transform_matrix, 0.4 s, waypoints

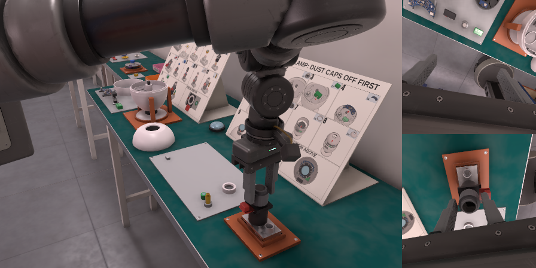R 474 -356 915, 0 0 -100, -100 9 0, 44. L 529 482 1053, 0 0 -100, 0 -100 0, 110. Camera 47 -710 1315, 56 70 -45, 78 -63 -2
right matrix: -0.089 -0.996 -0.002 0.474 -0.996 0.089 -0.002 -0.356 0.002 0.002 -1.000 0.915; gripper: 0.044
left matrix: 1.000 0.000 -0.001 0.529 0.000 -1.000 0.000 0.482 -0.001 0.000 -1.000 1.053; gripper: 0.110

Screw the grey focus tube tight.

right matrix: -0.069 -0.998 -0.002 0.474 -0.998 0.069 -0.001 -0.356 0.002 0.002 -1.000 0.914; gripper: 0.004
